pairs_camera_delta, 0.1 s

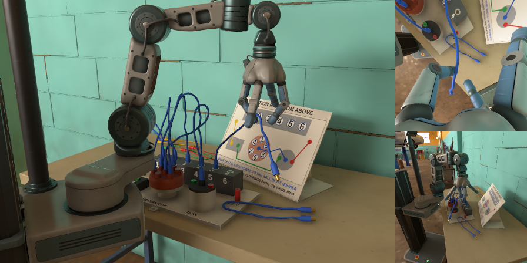R 174 -36 1022, 3 96 27, 90 9 -42, 26, tips 0 -23 158, 124 0 138, 0 22 157, -124 0 138. Base. Camera 529, -2 -96 -27

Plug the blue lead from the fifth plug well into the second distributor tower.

position x=+1 y=-3 z=-3 rotation rx=+0.0 ry=+1.3 rz=+0.9 grip=-2 thumb thumb_x=+0 thumb_y=+3 thumb_z=-2 index index_x=+0 index_y=+0 index_z=+0 middle middle_x=+0 middle_y=-1 middle_z=+0 ring ring_x=+0 ring_y=+0 ring_z=+0 | base forward=+0 left=+0 turn_left=+0.0
